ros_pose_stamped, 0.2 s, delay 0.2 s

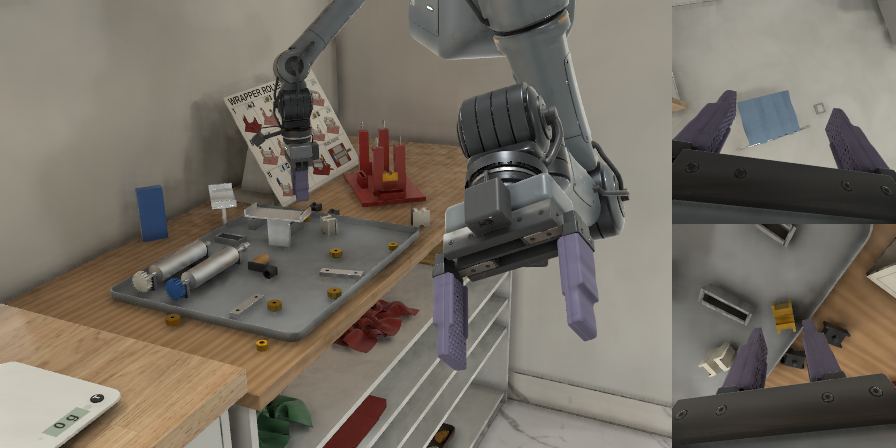R 268 -524 923, 0 1 -100, 12 -99 -1, 39. L 161 703 1208, 19 82 -54, -77 47 44, 94. Base. Camera 331 1212 1499, -8 -93 -35, -99 10 -4
right_pose: {position: {x: 0.2682, y: -0.5244, z: 0.9226}, orientation: {x: -0.998, y: -0.060, z: 0.002, w: 0.003}}
right_gripper: {position: 0.0388}
left_pose: {position: {x: 0.1613, y: 0.7027, z: 1.2084}, orientation: {x: -0.338, y: 0.809, z: 0.389, w: 0.281}}
left_gripper: {position: 0.0940}
base: {forward: 0.0000, left: 0.0000, turn_left: 0.000}

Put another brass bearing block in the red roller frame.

right_pose: {position: {x: 0.2702, y: -0.5237, z: 0.9209}, orientation: {x: -0.998, y: -0.060, z: 0.002, w: 0.002}}
left_pose: {position: {x: 0.1611, y: 0.7025, z: 1.2080}, orientation: {x: -0.338, y: 0.809, z: 0.389, w: 0.281}}
base: {forward: 0.0001, left: 0.0000, turn_left: 0.000}
